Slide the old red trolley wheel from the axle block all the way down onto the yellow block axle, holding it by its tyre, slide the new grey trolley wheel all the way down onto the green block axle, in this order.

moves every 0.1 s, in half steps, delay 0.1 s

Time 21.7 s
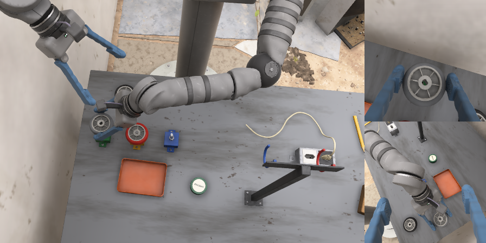C570 R467683344554580474457500410124e495602407 L448757341437577495492499600073e569711370

L498514497498500501500
hold
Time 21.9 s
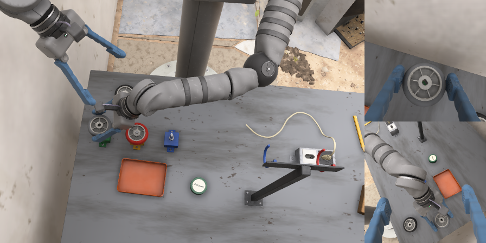C570 R467683344554580474457500410124e495602407 L448758341436577495492500600073e569712371

hold
hold
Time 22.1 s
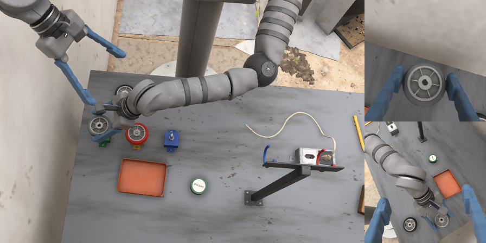C570 R467683344554580474457500410124e495602407 L448759341436577495492500600073e569712371

L500500500
L499502498
L501508497
L501512497
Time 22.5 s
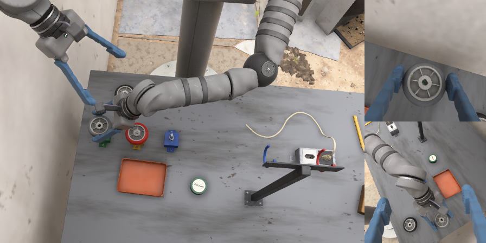C570 R467683344554580474457500410124e495602407 L448759341436577495492500600073e569712371

L502516499
L500516500
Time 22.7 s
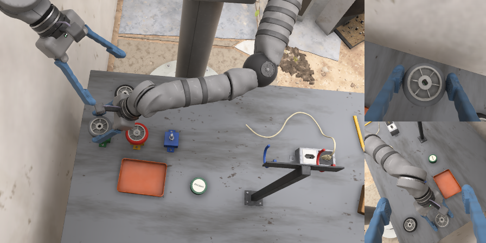C570 R467683344554580474457500410124e495602407 L448760341436577495492500600073e569713371

L500518500
L500520500
